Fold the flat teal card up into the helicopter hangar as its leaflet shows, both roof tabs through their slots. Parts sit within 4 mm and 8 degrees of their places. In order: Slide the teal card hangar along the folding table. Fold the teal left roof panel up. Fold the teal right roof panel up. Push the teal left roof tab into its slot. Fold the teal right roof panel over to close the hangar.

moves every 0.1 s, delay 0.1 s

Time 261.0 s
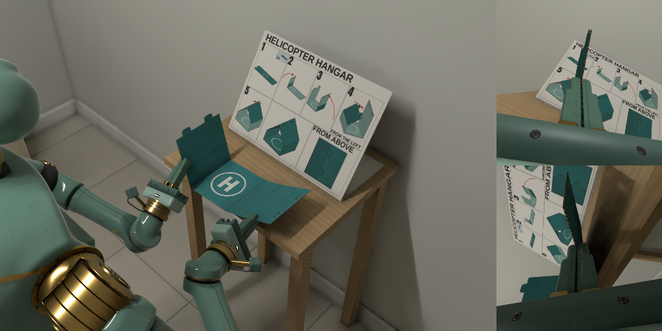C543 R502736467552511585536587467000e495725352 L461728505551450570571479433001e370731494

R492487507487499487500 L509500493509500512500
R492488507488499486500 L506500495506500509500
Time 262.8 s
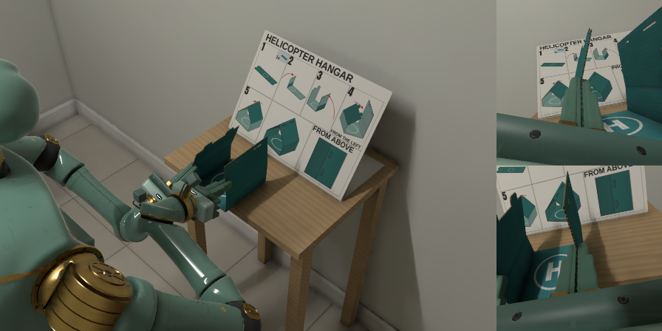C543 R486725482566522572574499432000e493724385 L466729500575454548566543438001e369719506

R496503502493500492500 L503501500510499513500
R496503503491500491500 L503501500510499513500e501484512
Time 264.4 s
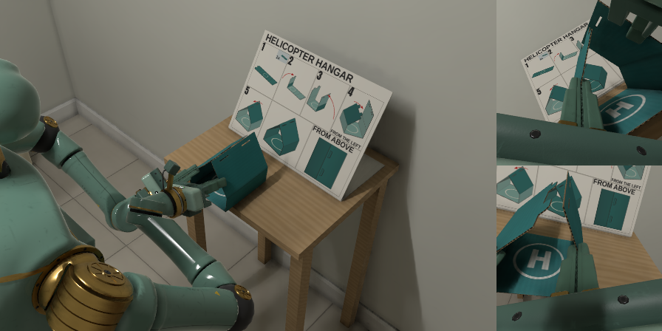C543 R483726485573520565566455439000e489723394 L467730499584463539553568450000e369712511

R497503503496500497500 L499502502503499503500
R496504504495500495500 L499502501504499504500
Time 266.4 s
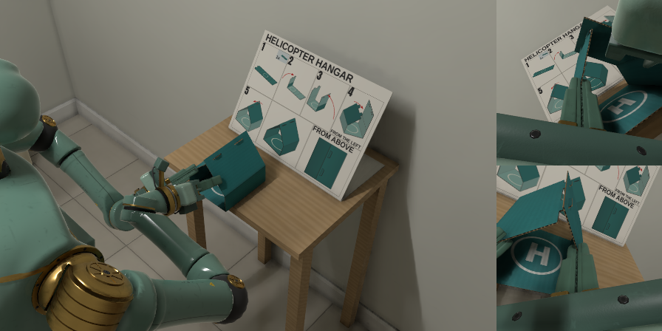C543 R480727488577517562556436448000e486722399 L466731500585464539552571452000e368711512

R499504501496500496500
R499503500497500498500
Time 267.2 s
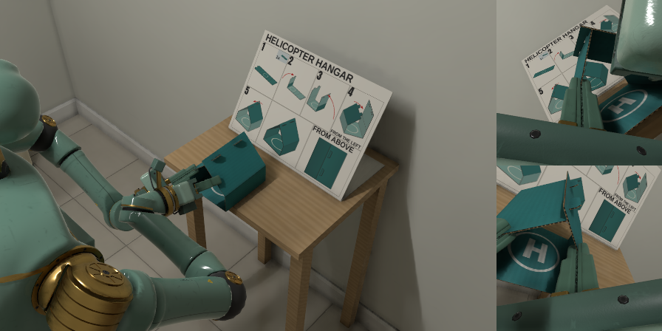C543 R480728489578515561551429452000e486721402 L467731500585465539551571452000e369711512

R511500511 L511498512
R511500510 L510498511
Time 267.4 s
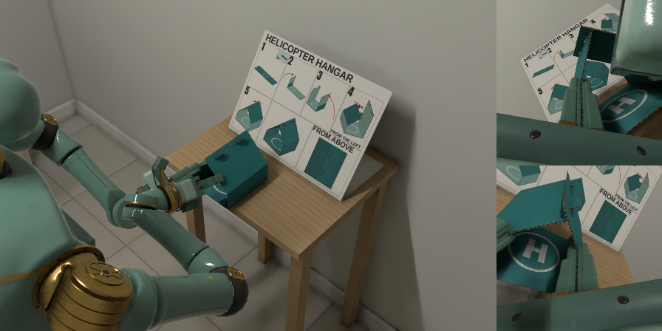C543 R482727491578515561551429452000e487719403 L469730503585465539551572452000e370710512

R509501508500500501533 L508499509500500500533e507495501
R505500504 L504499505
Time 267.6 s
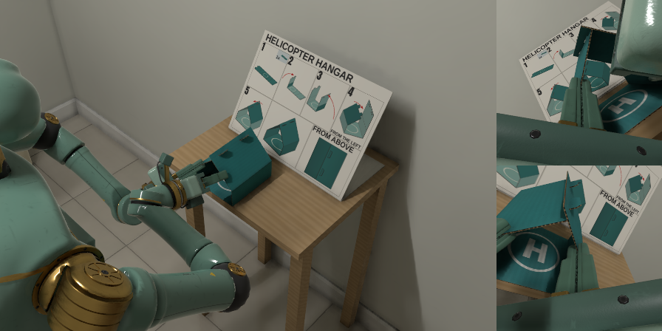C543 R484727493578515561552429452000e488718404 L471730505585465539551572452000e371709513

hold
hold
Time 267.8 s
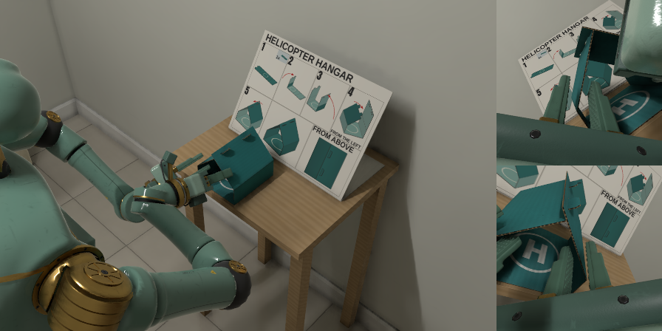C543 R485728494578516561552429452032e488717404 L472730506585465539551572452033e372708513

hold
hold
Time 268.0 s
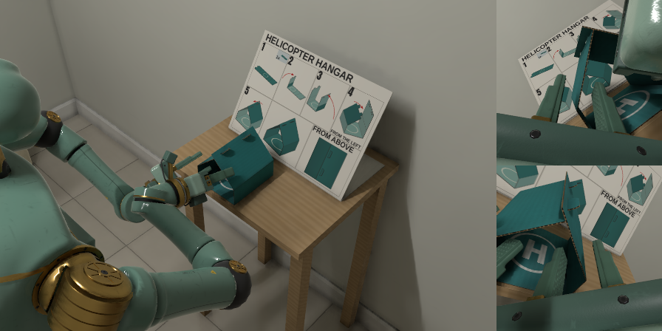C543 R485727494578516561552429452033e488717404 L472730506585465539551572452033e372709513

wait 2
R499501499
hold
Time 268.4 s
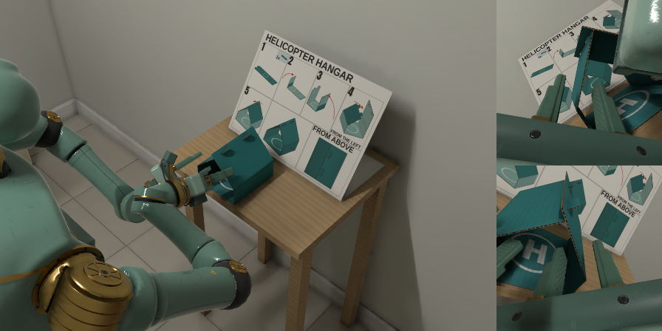C543 R485728494578516561552429452033e488717404 L472730506585465539551572452033e372709513

hold
hold
R493498494 L492502496
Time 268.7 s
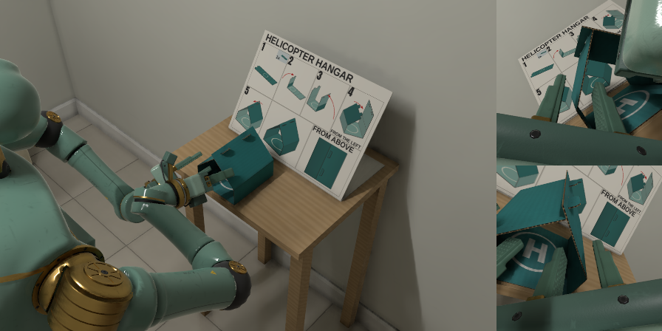C543 R485728494578516561552429452033e488718404 L472730506585465539551572452033e372709513

R485496488500500500505 L484506492500500500505
R479493481 L473509490
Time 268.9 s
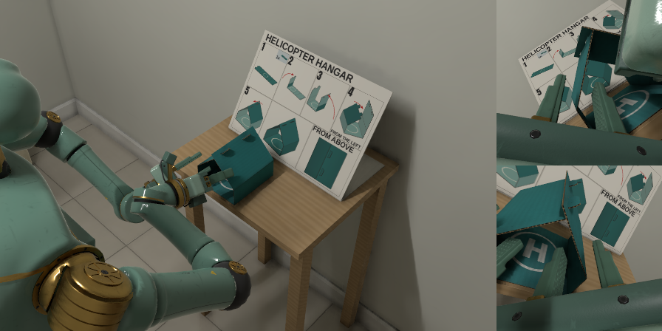C543 R483728492578516561552429452033e487720403 L470731505585465539551572452033e369710513

R477491474500500499531 L465509490500500500531
R481489468 L458506494
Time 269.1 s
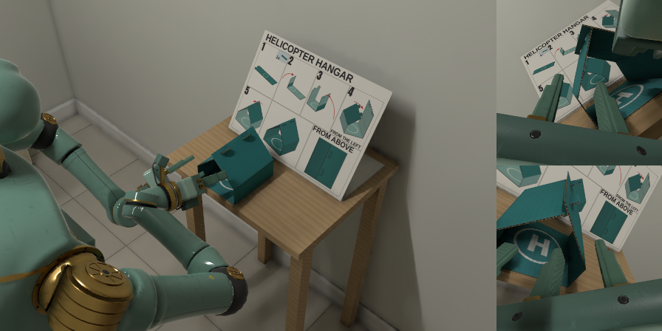C543 R480726489578516561552429452038e486721402 L465733503585465539551572452038e367710513

R489486464500501500522 L455503500501500499522e467495506
R498485466 L458498506
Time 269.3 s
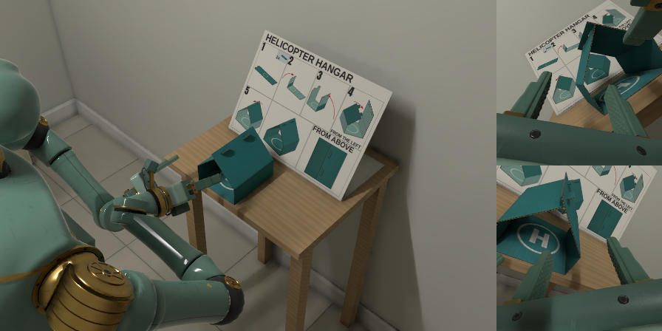C543 R475723480577516561552429453080e484726396 L454734502585466539551572452080e357710514

R504487472 L467495509
R504492484 L481497507500500500500
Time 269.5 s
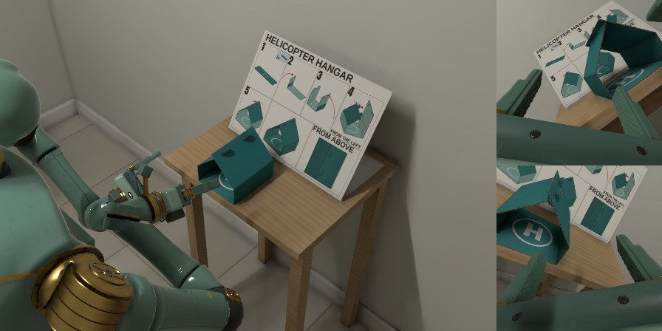C543 R475721475578516561552429452088e485727394 L447734503585465539551572452088e353709515

R502497494
hold
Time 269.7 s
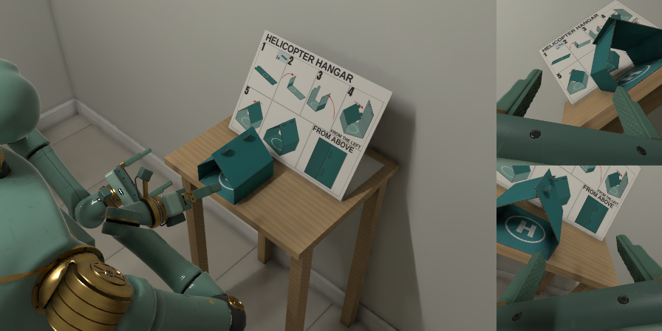C543 R475719471578516561552429452088e486728391 L442733505585465539551572452088e349707516

L500499500
R500499500
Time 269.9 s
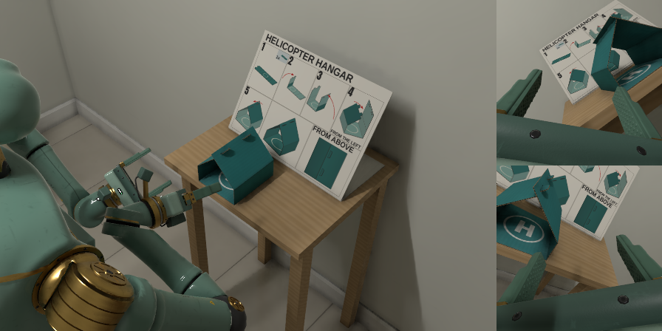C543 R476719471578516560552429452088e486728391 L442734505585465539551572452088e349707516

hold
hold
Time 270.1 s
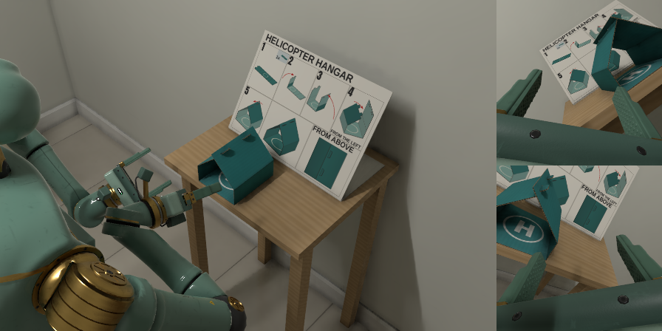C543 R476719471578516560552429452088e486728391 L442733505585465539551572452088e349707516

hold
hold
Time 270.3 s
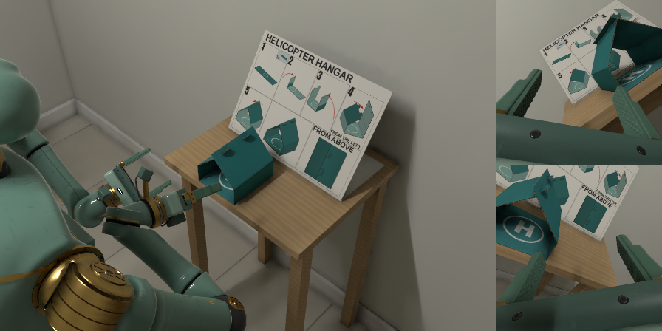C543 R476719471578516560552429452088e486728391 L442733505585465539551572452088e349707516

hold
hold
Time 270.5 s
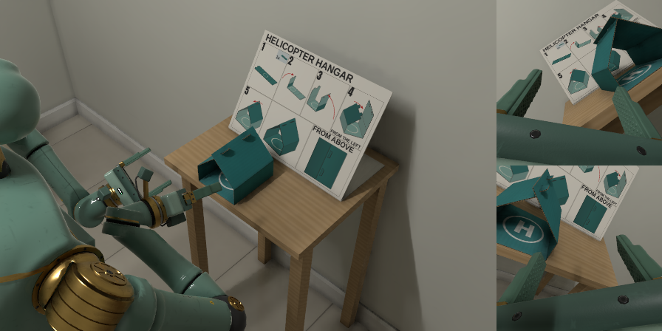C543 R476719471578516560552429452088e486728391 L442733505585465539551572452088e349707516

done
